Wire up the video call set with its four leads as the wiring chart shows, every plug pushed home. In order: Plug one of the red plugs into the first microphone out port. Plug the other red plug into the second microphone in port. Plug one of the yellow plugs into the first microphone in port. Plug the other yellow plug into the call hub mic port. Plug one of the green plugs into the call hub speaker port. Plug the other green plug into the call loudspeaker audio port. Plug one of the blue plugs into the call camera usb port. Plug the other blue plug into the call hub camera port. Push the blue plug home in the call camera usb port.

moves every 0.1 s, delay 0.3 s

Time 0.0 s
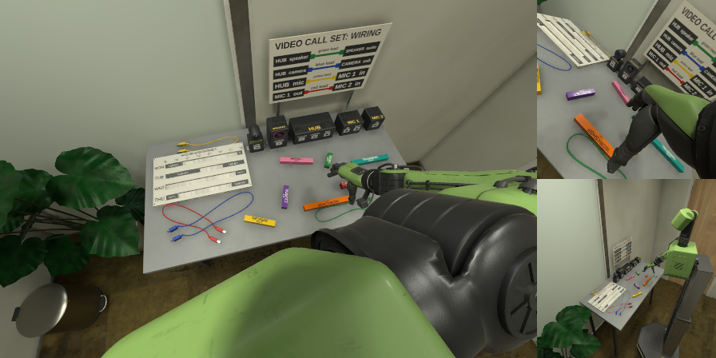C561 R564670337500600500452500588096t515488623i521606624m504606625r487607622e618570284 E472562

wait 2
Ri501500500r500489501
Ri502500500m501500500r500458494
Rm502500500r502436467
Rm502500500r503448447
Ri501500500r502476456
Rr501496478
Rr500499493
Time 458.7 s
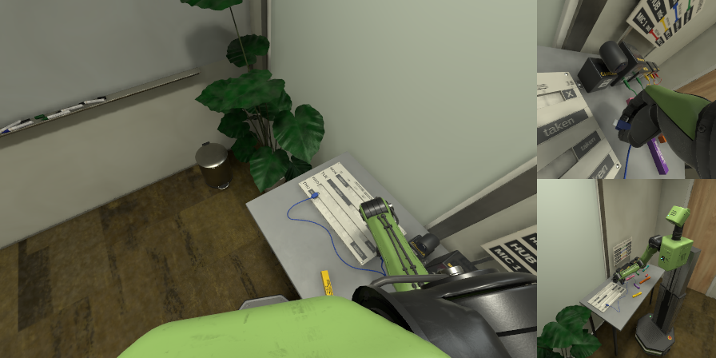C556 R599695306495598483580494440012t515533624i523560625m506560625r490542556e579625259 E491557

R491500510500506500500
hold
R499500501
hold
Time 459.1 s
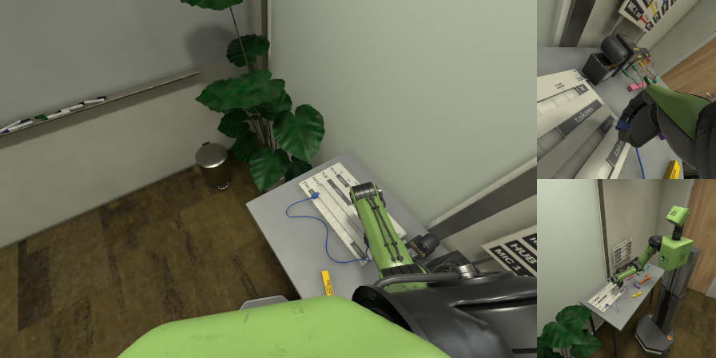C556 R592695314493599486569495428012t515533624i523560625m506560625r490542556e573625270 E491557

R500500500501500500500t500520493m500488495r500501500
hold
hold
hold
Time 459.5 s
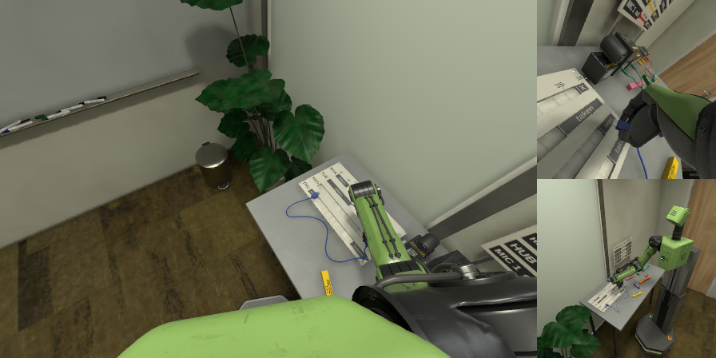C556 R592695315493599487569495427012t515533624i523559625m506560625r490542556e573625270 E491557

B500500493
B500500477
B500500459
B500500447
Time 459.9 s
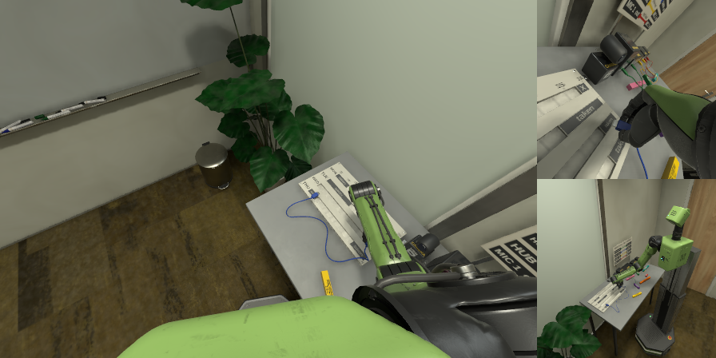C556 R592695315493599487569495427012t514533624i523559625m506560625r490543556e573625270 E491557

R501500499t502521492m499488494 B500500446
B500500453
B500500469
hold
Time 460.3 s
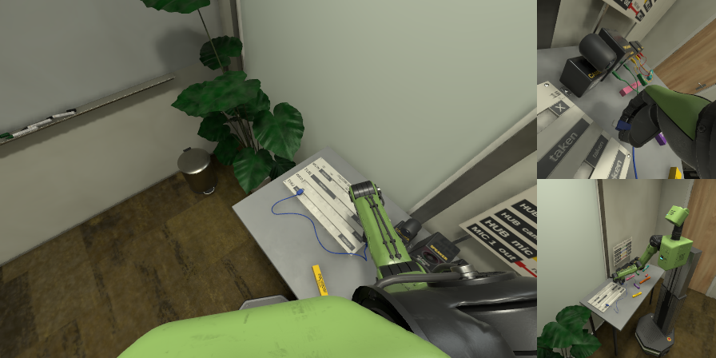C556 R592695315493599487569495427012t514533624i523559625m506560625r490543556e573625270 E491557

R498499501
hold
R500500500
hold
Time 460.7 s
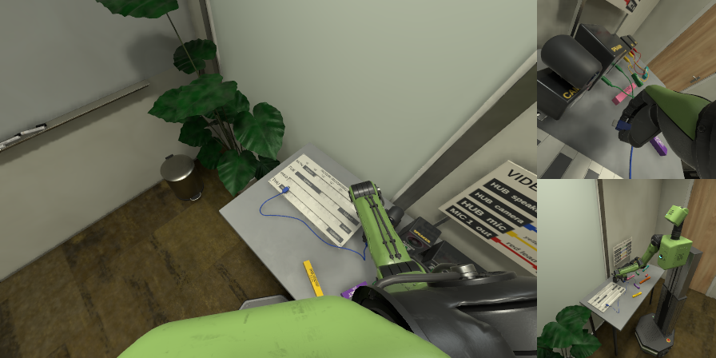C556 R592695315493599487569495427012t514533624i523559625m506560625r490543556e573625270 E491557

hold
hold
R497501498505502497500
R495502496510504495500
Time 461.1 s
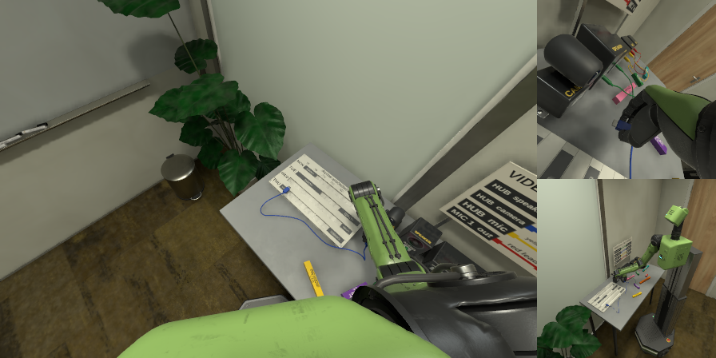C556 R592696315493599487569495427012t514533624i523559625m506560625r490543556e573625270 E491557

R495506494513504495500
R496509494513504496500
R497508496510503498500
R498504499506502499500
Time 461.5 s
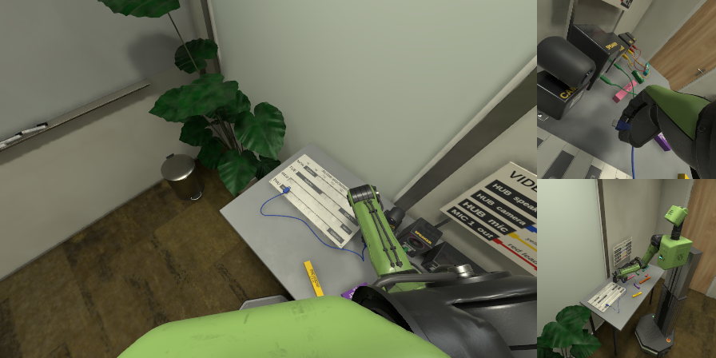C556 R591697314498600499565501424012t514533624i523559625m506560625r490543556e573627263 E491557

R499502500
hold
R500500500500500500500
hold
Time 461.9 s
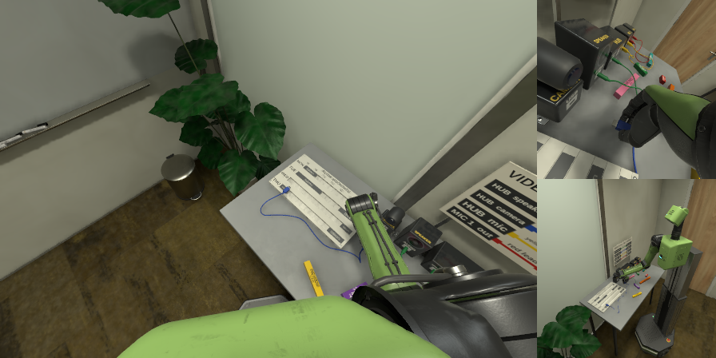C556 R590699313501600510563507423012t514533624i523559625m506560625r490543556e573628258 E491557

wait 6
B500500495
B500500488
B500500486
B500500492
hold
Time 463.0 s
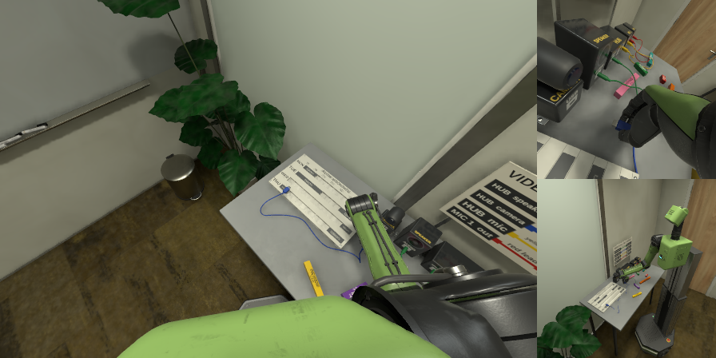C556 R590699313501600510563507423012t514533624i523559625m506560625r490543556e574628258 E491557

hold
R498497502
R497496504501500500500
R496499505503500501500
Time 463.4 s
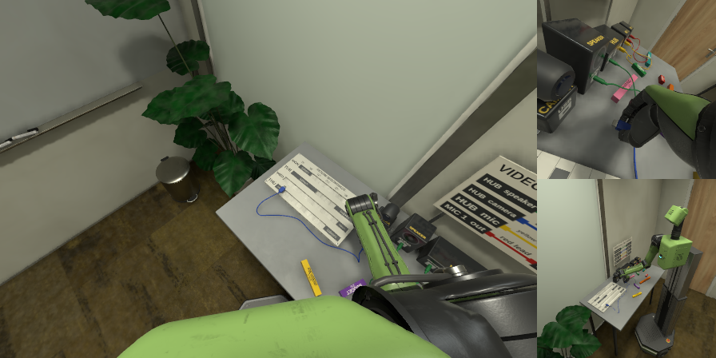C556 R590699313501600510563507423012t514533624i523559625m506560625r490543556e573628259 E491557

R495503505503500501500
R496503503502500501500
hold
hold
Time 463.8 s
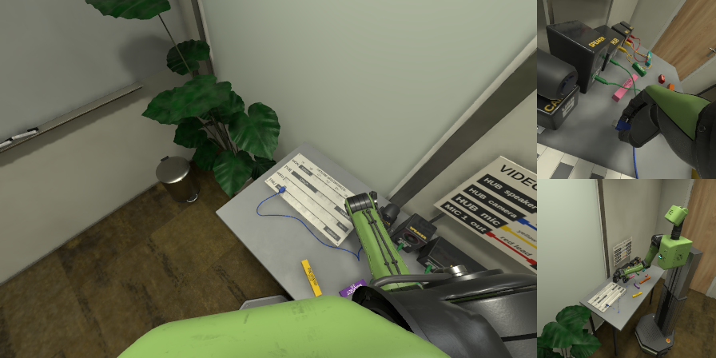C556 R588699315500599512563509423012t514533624i523559625m506560625r490543556e573628259 E491557

hold
hold
hold
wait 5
R516502515500500499500t503525490i498488495m499485492
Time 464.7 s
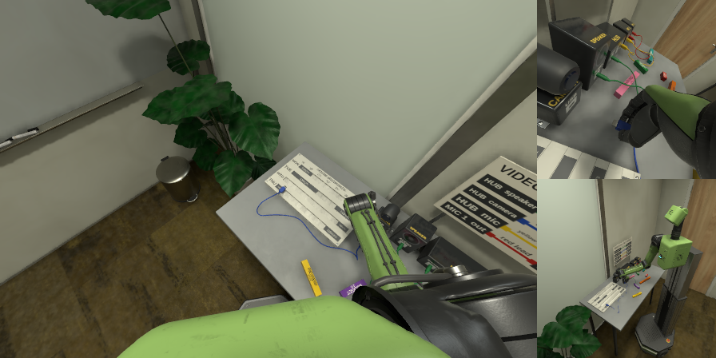C556 R588699315500599513563511423012t514533624i523559625m506560625r490543556e572628259 E491557

R531503529500499498500t503529488i498485494m499483491
R531503529t503529487
R522503521t503530487
R514500513
R509499507
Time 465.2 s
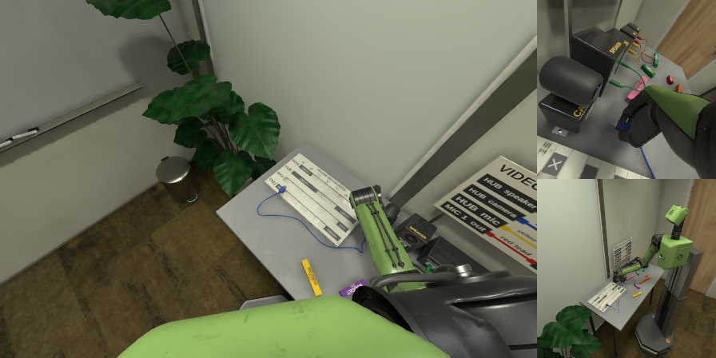C556 R597700324501599513564509423011t515533624i524559625m506560625r490543556e574625269 E491557

R504499502
hold
hold
R500500500
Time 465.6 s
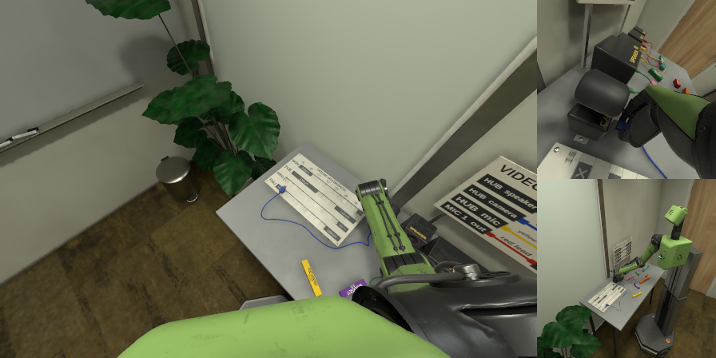C556 R602701329501599513564509423011t515533624i524559625m506560625r490543556e575623274 E491557

hold
hold
R501499501
R502500502
R503500503
